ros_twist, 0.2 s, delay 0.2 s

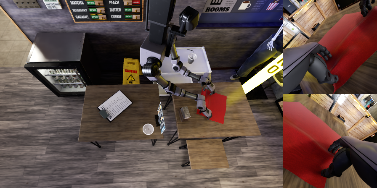R 652 -139 755, 1 0 -100, 100 9 1, 68, tips 15 6 125, 24 87 126, 5 91 125, -14 87 122, -36 86 109. L 625 129 755, 1 0 -100, -98 21 -1, 62, tips 15 -8 124, 24 -86 125, 5 -84 125, -14 -78 122, -35 -79 110. Base. Camera 238 -866 2200, -17 41 -90, 91 41 2

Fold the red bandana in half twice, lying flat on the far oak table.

right_twist: {linear: {x: 0.000, y: 0.000, z: 0.000}, angular: {x: 0.00, y: 0.00, z: 0.00}}
right_gripper: {position: 0.050}
right_thumb: {thumb_x: -0.004, thumb_y: -0.004, thumb_z: -0.002}
right_index: {index_x: 0.002, index_y: -0.008, index_z: 0.001}
right_middle: {middle_x: 0.000, middle_y: -0.020, middle_z: 0.006}
right_ring: {ring_x: 0.006, ring_y: -0.033, ring_z: 0.000}
right_little: {little_x: 0.011, little_y: -0.030, little_z: 0.000}
left_twist: {linear: {x: 0.000, y: 0.000, z: 0.000}, angular: {x: 0.00, y: 0.00, z: 0.00}}
left_gripper: {position: 0.060}
left_thumb: {thumb_x: 0.000, thumb_y: 0.000, thumb_z: 0.000}
left_index: {index_x: 0.000, index_y: 0.000, index_z: 0.000}
left_middle: {middle_x: 0.000, middle_y: 0.000, middle_z: 0.000}
left_ring: {ring_x: 0.000, ring_y: 0.000, ring_z: 0.000}
left_little: {little_x: 0.000, little_y: 0.000, little_z: 0.000}
cmd_vel: {linear: {x: 0.000, y: 0.000}, angular: {z: 0.00}}
